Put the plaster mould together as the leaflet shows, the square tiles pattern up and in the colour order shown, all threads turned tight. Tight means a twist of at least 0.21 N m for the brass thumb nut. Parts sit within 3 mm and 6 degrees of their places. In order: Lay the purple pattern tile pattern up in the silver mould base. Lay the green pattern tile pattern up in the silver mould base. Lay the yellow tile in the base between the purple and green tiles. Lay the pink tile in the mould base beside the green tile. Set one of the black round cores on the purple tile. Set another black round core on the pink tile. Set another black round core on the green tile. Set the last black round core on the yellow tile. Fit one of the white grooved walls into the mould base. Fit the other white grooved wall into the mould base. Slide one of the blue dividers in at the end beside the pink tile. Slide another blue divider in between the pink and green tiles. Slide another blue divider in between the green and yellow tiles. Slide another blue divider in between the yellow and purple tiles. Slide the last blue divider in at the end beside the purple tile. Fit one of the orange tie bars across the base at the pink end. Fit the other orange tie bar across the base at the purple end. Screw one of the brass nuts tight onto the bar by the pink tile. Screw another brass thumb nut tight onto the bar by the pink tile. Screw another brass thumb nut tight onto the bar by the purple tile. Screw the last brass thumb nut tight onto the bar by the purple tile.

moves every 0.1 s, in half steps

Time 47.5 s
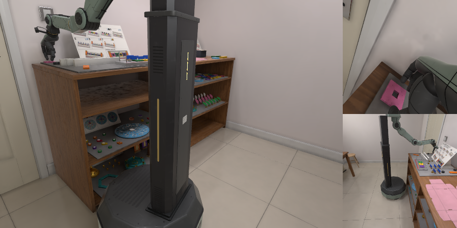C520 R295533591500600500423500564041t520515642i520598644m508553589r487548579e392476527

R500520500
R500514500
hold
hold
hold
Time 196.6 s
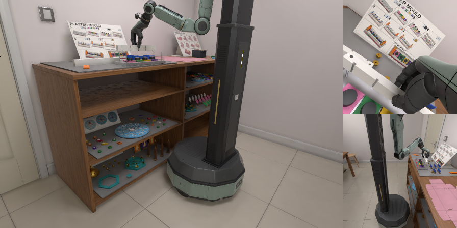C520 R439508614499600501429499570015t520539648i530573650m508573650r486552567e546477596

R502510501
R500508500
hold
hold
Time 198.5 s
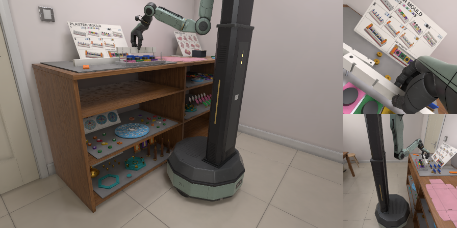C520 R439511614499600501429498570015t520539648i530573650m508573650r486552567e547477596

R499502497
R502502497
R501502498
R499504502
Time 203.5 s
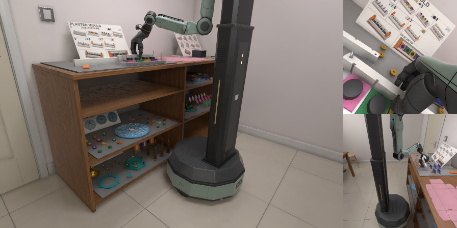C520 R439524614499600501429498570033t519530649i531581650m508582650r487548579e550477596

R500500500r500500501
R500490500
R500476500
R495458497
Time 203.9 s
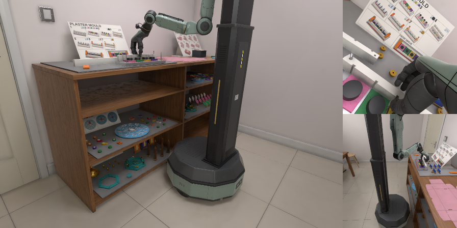C520 R439521614499600501429498570033t519530649i531581650m508582650r487548580e550477596

R481450489500498500500
R452460472
R426476456500496500500
R413484446499496497500
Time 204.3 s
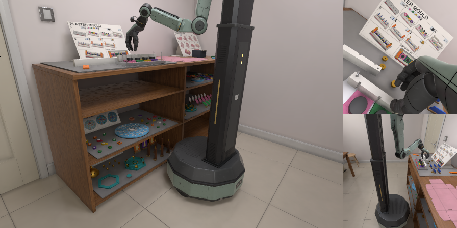C520 R429513609498600501428498569033t519530649i531581650m508582650r487548580e539476595

R411486445499496497500
R413482446500496500500
R417482448499496502500
R416490450497494501500
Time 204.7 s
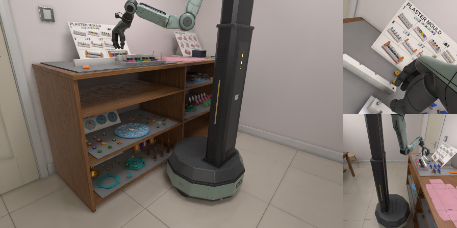C520 R410509597500600501426499567033t519530649i531581650m508582650r487548580e519471591

R414504449
R416520450499496502500
R424530453499496502500
R434536459499496502500
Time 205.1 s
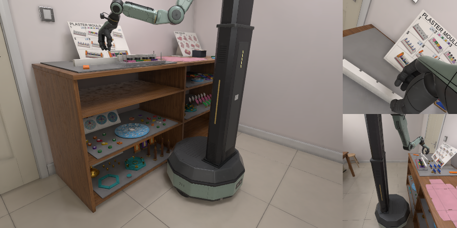C520 R391513586501600500423500564033t519530649i531581650m508582650r487548580e502462586

R444536465499496502500
R459532476
R471524485
R488514493
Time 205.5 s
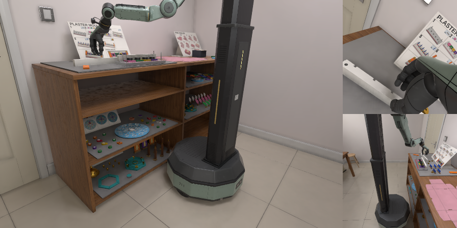C520 R381520580501600500422501563033t519530649i531581650m508582650r487548580e491454582

hold
R502502501
hold
hold
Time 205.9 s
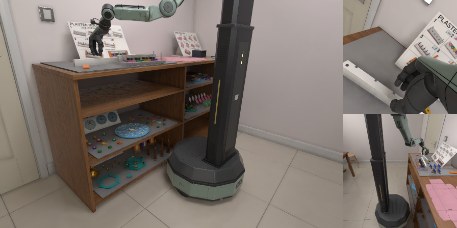C520 R381520579500600500422500563033t519530649i531581650m508582650r487548580e491454582

R500500500
hold
R500506500
R499516497
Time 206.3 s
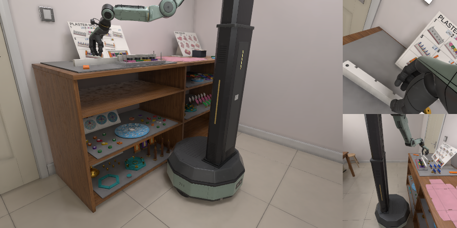C520 R381521579500600500422500563033t519530649i531581650m508582650r487548580e491454582

R499524497
R498530499
R500528500
R500520500
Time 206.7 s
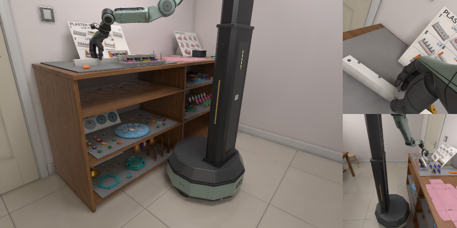C520 R381527579500600500422500563033t519530649i531581650m508582650r487548580e490453581

R500512500
R500504500
hold
hold
Rt500505500i500497501m500496500
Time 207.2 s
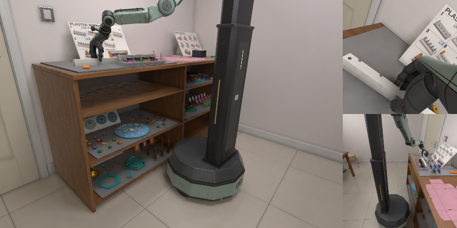C520 R381528579500600500422500563033t519530649i531581650m508582650r487548580e489452581

Rt500506500i500496501m500494500
Rt500506500i500495500m500494500
Rt500505499i500493499m500494499
Rt500505500i500493500m500494500
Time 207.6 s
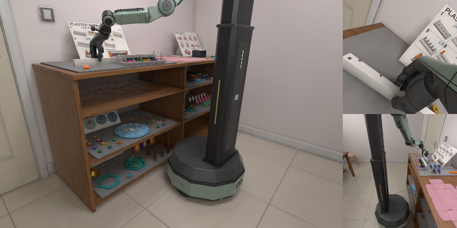C520 R381528579500600500422500563020t519537649i531576650m508575650r487548580e489452581

Rt500501500i500497500m500499500
Rt501509497i499496498m500496497r500500499
Rt502520493i498491496m500491495r500500496
Rt503527490i498487495m499487494
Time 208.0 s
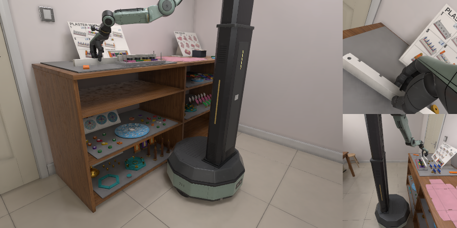C520 R381529579500600500422500563016t520539648i531574650m508574649r487548578e489452581

Rr500500496
Rm499487495r500500497
Rr500500497
Rr500501497
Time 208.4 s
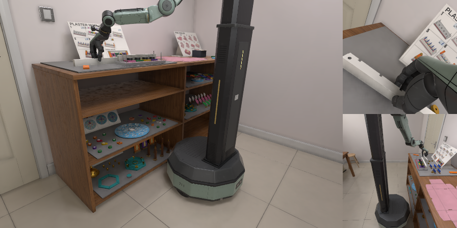C520 R381529579500600500422500563015t520539648i531574650m508574650r487548573e489452581

hold
Ri498487495r500501497
R500492500
R500482500r500501497
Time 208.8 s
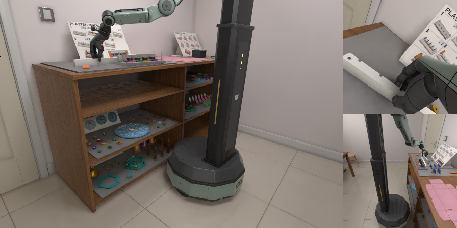C520 R381528579500600500422500563015t520539648i531573650m508573650r486550570e489452581

R502464501
R505446503
R519440507i498487496m499487494r500501499
R538444511
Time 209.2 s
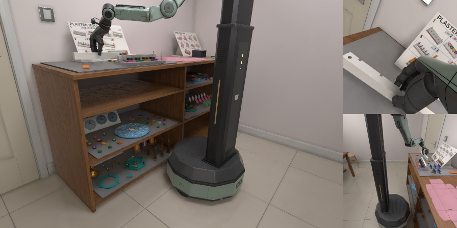C520 R383518580500600500422500563015t520539648i531573650m508573650r486551568e493456582

R552450514501502498500
R562452518501504498500
R571454521
R581460524501504498500
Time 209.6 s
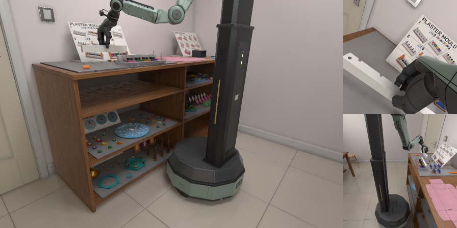C520 R396507583499600500424499564015t520539648i531573650m508573650r486551567e506464585

R589472527
R596486526499504497500
R599498528499504497500
R598504530501504498500
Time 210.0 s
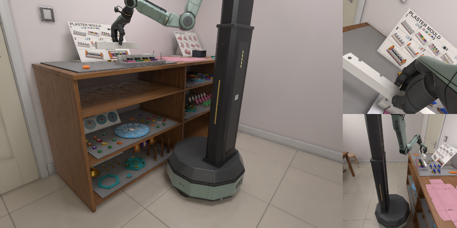C520 R416504589499600500425500567015t520539648i531573650m508573650r486551567e523472589

R598508530501506498500
R597508529
R597508529499504497500
R590506528499504497500
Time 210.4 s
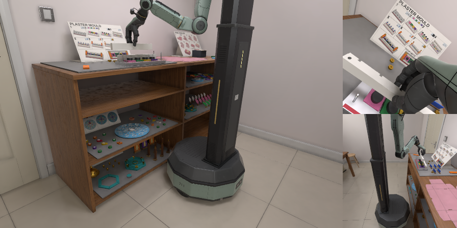C520 R438505595499600500428500569015t520539648i531573650m508573650r486551567e543477593

R579504523501504498500
R563502519501504498500
R546502513
R525502508
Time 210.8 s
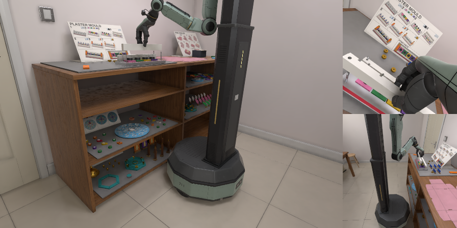C520 R453506599500600500429500571015t520539648i531573650m508573650r486551567e557477596

R510500503
hold
hold
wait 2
R500500500
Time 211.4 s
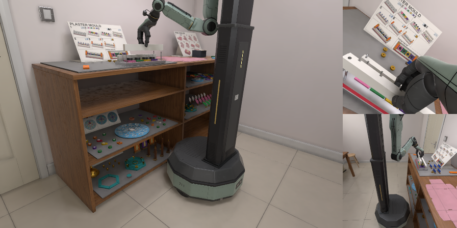C520 R454506600500600500429500571015t520539648i531573650m508573650r486551567e558477596

R498502499503502499500
R498504499
R500506500
R502508501
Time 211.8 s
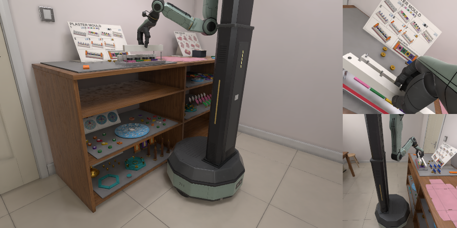C520 R453507600501600501430500571015t520539648i531573650m508573650r486551567e558477596

R502510501
R500510500
R500510500
R500506500
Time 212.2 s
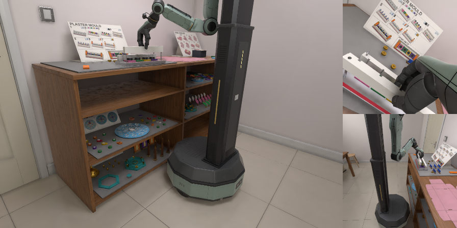C520 R454510600501600501430500571015t520539648i531573650m508573650r486551567e559477596

R500502500
hold
hold
hold
R500498500499500502500
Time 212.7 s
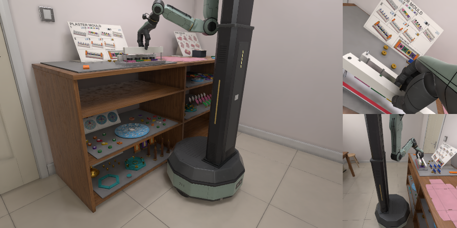C520 R453510600500600501430500571015t520539648i531573650m508573650r486551567e559477596

R500500500
R500504500
R500508500
R500510500
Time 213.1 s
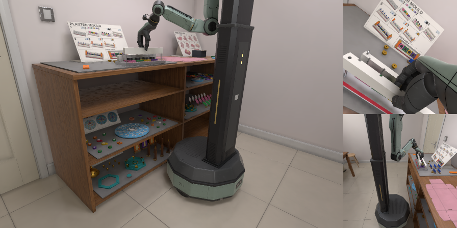C520 R453512600500600501430499571015t520539648i531573650m508573650r486551567e559477597

R502508501
hold
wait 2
R501500498
R503502499
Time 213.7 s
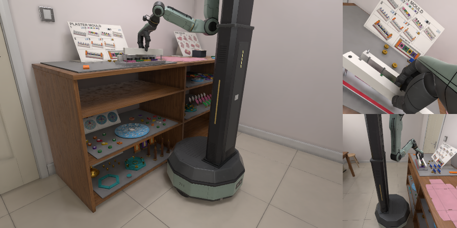C520 R454513600500600500430499571015t519539648i531573650m508573650r486551567e560477597

R501502503
R497500505
R500498500
R502498497
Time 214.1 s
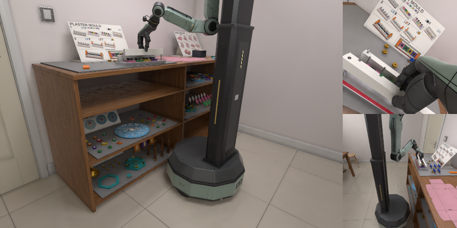C520 R454513600500600501430500571015t520539648i531573650m508573650r486551567e560477597

R498498499
R496500502
R498500499
R500498496
